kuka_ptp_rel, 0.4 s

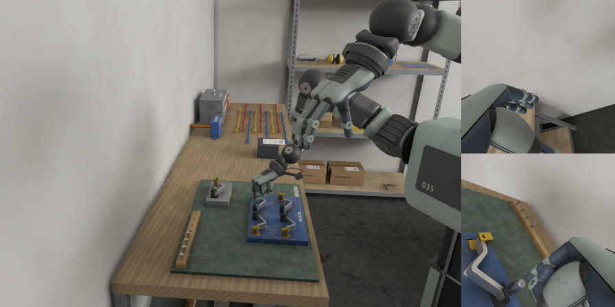R joints 138 49 -55 113 -59 15 -63, 359 -494 966, 22 5 -98, 97 -9 21, 0, tips 18 37 68, 14 40 105, 5 37 63, -8 34 56. L joints 157 -9 28 55 43 -60 -17, 567 58 1415, 0 0 -100, -100 0 0, 81, tips 13 10 103, 18 -89 104, 3 -89 105, -11 -90 102. Torso joints 828. Base. Camera 951 507 1613, -40 -84 -38, -90 43 2

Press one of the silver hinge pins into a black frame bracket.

R: PTP_REL {A1 0.16, A2 6.33, A3 0.13, A4 -1.60, A5 -5.55, A6 0.05, A7 -5.74}
L: PTP_REL {A1 -0.16, A2 0.11, A3 -0.09, A4 -0.07, A5 -0.08, A6 0.03, A7 -0.07}
